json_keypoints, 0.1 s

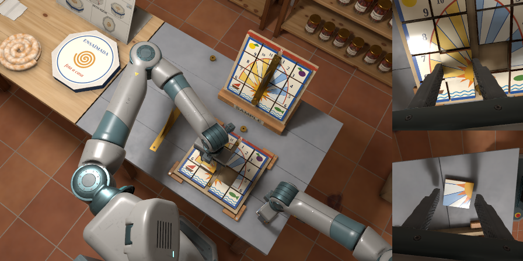R 418 -196 40, 0 0 -100, -99 15 0, 68. L 422 79 57, 0 0 -100, 11 -99 0, 57. Base. Camera 60 -145 1407, 29 24 -93, 65 -76 1
{"right": {"points": [418.7, -195.9, 160.4, 461.8, -202.3, 40.3, 374.8, -189.1, 40.6]}, "left": {"points": [421.8, 78.4, 176.5, 426.2, 40.3, 56.5, 417.9, 116.8, 56.6]}, "base": [0.0, 0.0, 0.000]}

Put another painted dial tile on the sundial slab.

{"right": {"points": [419.0, -195.6, 153.6, 462.1, -201.9, 33.4, 375.1, -188.8, 33.7]}, "left": {"points": [422.7, 74.8, 171.8, 425.9, 43.9, 51.1, 418.7, 110.6, 52.5]}}
